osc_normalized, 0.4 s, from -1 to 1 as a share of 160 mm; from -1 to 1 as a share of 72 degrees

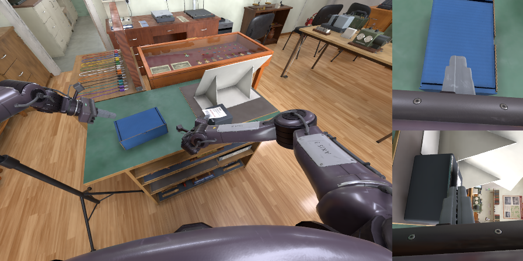R 632 -128 101, 86 -48 -18, 16 -8 98, 0. L 636 311 165, 28 -67 -69, -92 -38 0, 0. Base. Camera 134 -7 628, 62 -8 -78, -12 -99 0

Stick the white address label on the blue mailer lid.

[0.010, 0.176, 0.349, 0.068, 0.073, 0.146, 1.00, -0.002, 0.003, -0.001, -0.002, 0.005, 0.001, 0.99, 0.000, 0.000, 0.000]
